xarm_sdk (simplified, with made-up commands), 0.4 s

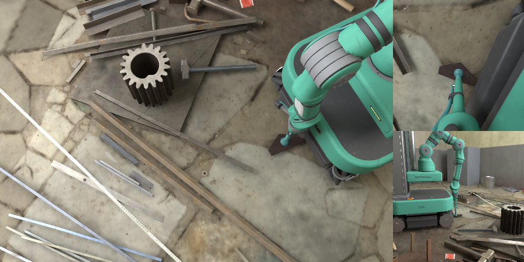R 331 4 14, 3 0 -100, -89 -46 -3, 0. Camera 768 246 1481, -10 -28 -95, -90 44 -4
arm.set_servo_cartesian([331.0, 4.4, 13.9, -178.3, -0.9, -62.7])
arm.set_gripper_position(0)

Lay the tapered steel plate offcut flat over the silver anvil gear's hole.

arm.set_servo_cartesian([331.2, 4.5, 12.7, -178.2, -0.9, -62.7])
